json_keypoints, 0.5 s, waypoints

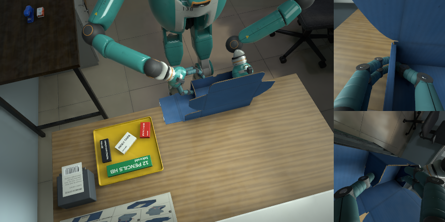R 438 -87 861, 2 73 -68, -45 61 65, 66, tips 0 -42 145, 12 41 147, -12 41 147. L 533 132 815, 79 12 -60, 10 -99 -6, 3, tips 0 17 143, 12 -3 145, -12 -3 146. Base. Camera 1038 -294 1774, -48 5 -88, 22 97 -6
{"right": {"points": [435.7, -175.0, 942.4, 458.0, -113.6, 832.8, 418.8, -60.5, 888.8], "thumb": [0.0, -42.5, 145.3], "index": [11.5, 41.0, 146.7], "middle": [-11.5, 41.2, 146.8]}, "left": {"points": [437.9, 118.0, 886.8, 534.0, 120.4, 814.1, 531.6, 143.4, 815.4], "thumb": [0.0, 16.9, 143.3], "index": [11.5, -3.3, 145.1], "middle": [-11.5, -3.3, 146.1]}, "base": [0.0, 0.0, 0.000]}

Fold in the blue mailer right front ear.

{"right": {"points": [427.0, -140.9, 940.7, 449.3, -79.5, 831.1, 410.1, -26.4, 887.1], "thumb": [0.0, -42.9, 145.5], "index": [11.5, 41.6, 146.7], "middle": [-11.5, 41.4, 146.8]}, "left": {"points": [435.3, 118.7, 873.7, 533.8, 122.4, 804.5, 531.8, 142.3, 805.6], "thumb": [0.0, -4.9, 133.1], "index": [11.5, 14.2, 135.9], "middle": [-11.5, 17.0, 134.8]}}
